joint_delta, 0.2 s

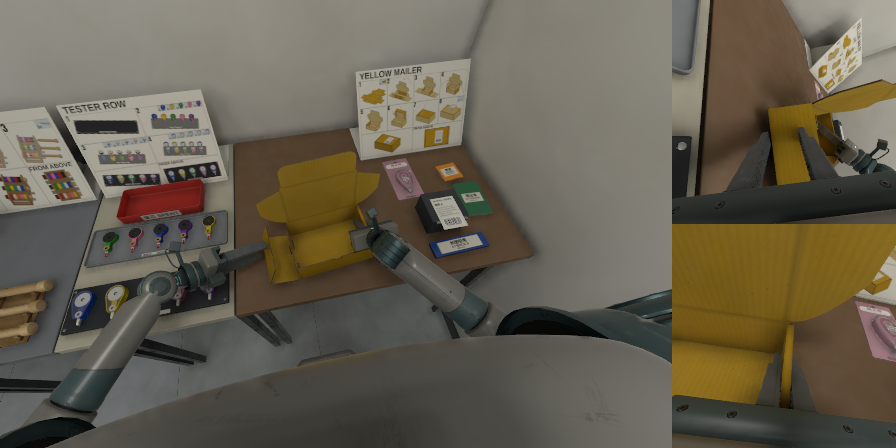R joints 0 25 -33 112 -9 -56 40, 565 -183 21, 77 7 -64, 10 -100 1, 9. L joints -1 37 -26 106 82 -39 21, 502 131 60, 42 -79 -44, 4 -47 88, 46. Torso joints 902. Base. Head -12 58. Camera 115 -13 763, 52 -11 -85, -21 -98 0

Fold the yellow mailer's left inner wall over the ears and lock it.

R469474517458419582540495 L503500499500495498506499 T498 B500500500
